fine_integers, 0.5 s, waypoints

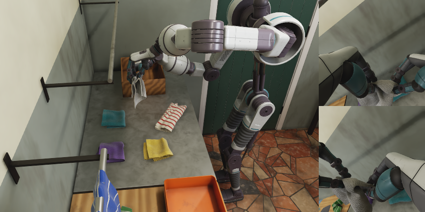R 680 -25 1065, 7 95 -31, 100 -7 2, 1, tips 21 43 154, 30 65 155, 6 65 155. L 677 28 1141, 24 1 -97, -97 -2 -24, 3, tips 12 -39 153, 29 -60 154, 6 -66 157. Base. Camera 666 1351 1913, -7 -79 -60, -100 10 -1
67958,-2504,106545,-14889,-14119,-11044,147,2069,4266,15393,3002,6454,15518,632,6451,15473,67715,2771,114070,-21106,20660,-2502,337,1154,-3924,15292,2863,-5974,15387,616,-6627,15656,0,0,0

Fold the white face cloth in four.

67937,-2641,106822,-15429,-14646,-10669,0,2457,7140,14334,2911,4689,14740,676,5568,15003,67754,2960,113793,-21502,20876,-3321,19,2370,-6638,14439,2861,-4495,14715,604,-5493,15071,12,1,-1
